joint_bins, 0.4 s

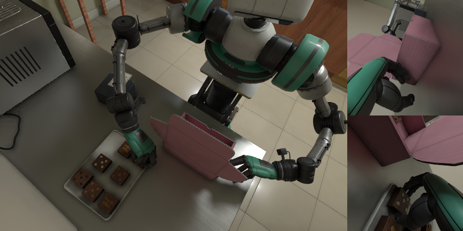R joints 90 40 -83 85 103 -51 -65, 601 -66 925, 40 4 -92, -9 100 1, 44, tips 15 18 124, 23 78 125, 6 76 125, -10 40 63, -21 39 56. L joints -8 50 16 122 107 -51 -88, 459 223 935, 63 -33 -70, -4 89 -46, 30, tips 15 -24 124, 24 -69 125, 6 -69 125, -10 -40 66, -22 -39 60. Torso joints 224. Base. Camera 731 106 1586, -45 -24 -86, -58 81 8

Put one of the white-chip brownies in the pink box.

130 129 129 131 128 126 131 73 128 128 128 128 128 128 128 127 128 128 128 126 127 129 126 128 128 128 128 128 128 128 79 128 128 128 128 128 128 128 128 128 128 128 128 128 128 128 128 128 128 128
